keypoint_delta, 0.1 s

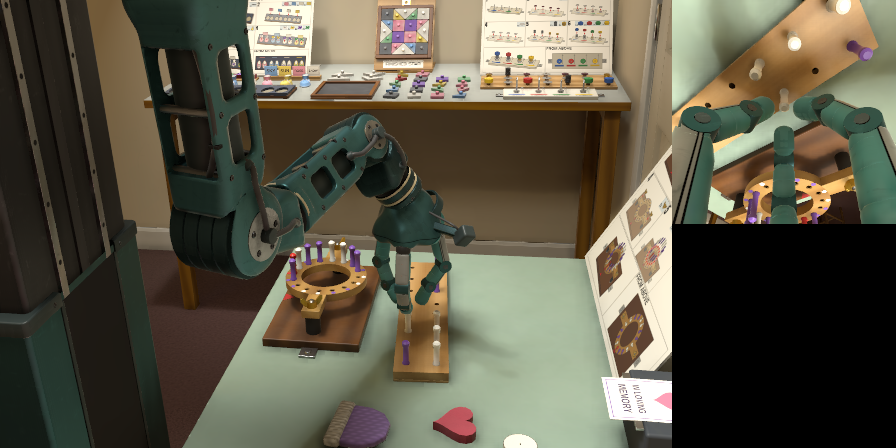R 76 524 942, -1 100 0, -96 -1 -27, 20, tips 0 -18 153, 15 9 152, -16 9 153. Base. Camera 595, -2 40 92, 100 5 0

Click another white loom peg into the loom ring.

R499505500506500501498500499i501500500m500500500 B500500500
